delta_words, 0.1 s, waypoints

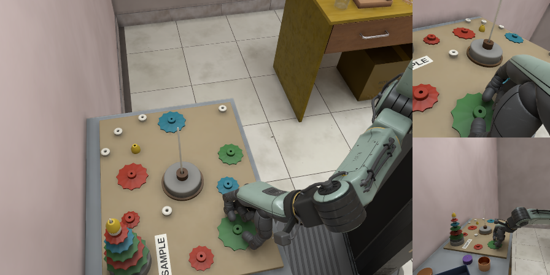R 74 758 336, -31 93 -19, -54 -1 84, 18, tips 22 30 128, 23 82 130, 8 53 89, -14 48 80. Camera 782, 0 79 62, 100 0 0

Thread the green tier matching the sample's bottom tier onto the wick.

R left 2 down 7 near 2 tipaway 0 close 6t500504500i500495500m500500499r500500500
